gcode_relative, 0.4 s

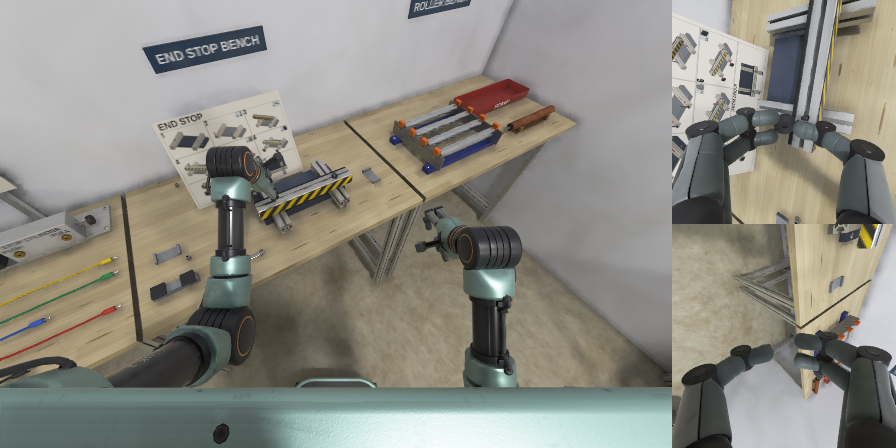R 478 -249 1038, 64 -2 -77, 73 31 61, 20, tips 0 -19 130, 12 18 130, -12 18 131. L 648 192 1051, 61 -5 -79, -70 -51 -50, 14, tips 0 18 130, 12 -13 131, -12 -13 131. Base. Head 0 54. Camera 118 -1 1573, 59 0 -81, 0 -100 0

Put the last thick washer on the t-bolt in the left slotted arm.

T1 G91 G1 X3.3 Y0.2 Z-1.5 A0.0 B0.0 C0.0 S19.9
T2 G91 G1 X3.4 Y0.2 Z-2.1 A0.0 B0.0 C0.0 S0.0
M100 (base) -0.3 0.0 -0.1
